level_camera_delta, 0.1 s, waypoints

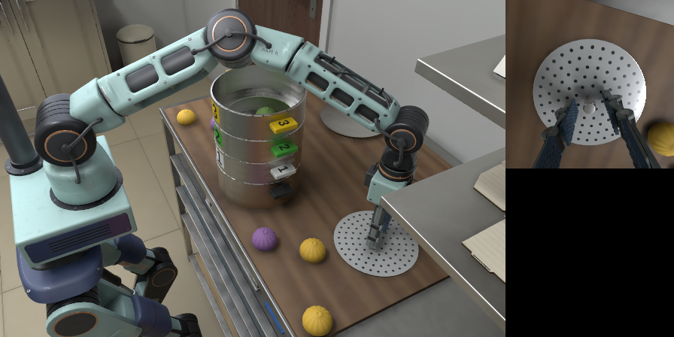R 266 740 613, 0 100 0, -57 0 -82, 42. Base. Camera 789, -1 67 75, 100 1 0

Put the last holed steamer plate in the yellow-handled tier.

R500500500500500500458 B500499500
